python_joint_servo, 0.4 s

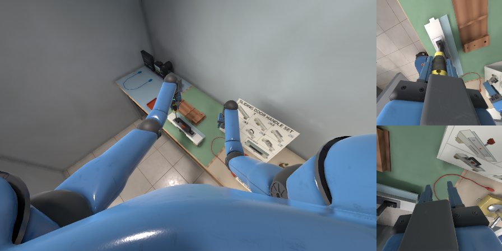R joints 10 18 80 0 -99 9, 540 -300 894, 0 0 -100, -33 -94 0, 40. L joints -17 49 46 0 -95 24, 667 30 996, -1 0 -100, 11 -99 0, 33. Torso joints 774. Base. Camera 97 -7 1684, 51 -5 -86, -10 -100 0
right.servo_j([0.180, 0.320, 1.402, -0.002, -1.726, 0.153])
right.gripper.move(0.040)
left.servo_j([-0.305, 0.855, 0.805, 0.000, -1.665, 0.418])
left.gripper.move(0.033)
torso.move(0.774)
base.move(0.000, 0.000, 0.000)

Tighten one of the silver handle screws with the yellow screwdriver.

right.servo_j([0.180, 0.323, 1.397, -0.002, -1.725, 0.153])
left.servo_j([-0.301, 0.854, 0.792, -0.003, -1.651, -0.555])
left.gripper.move(0.023)
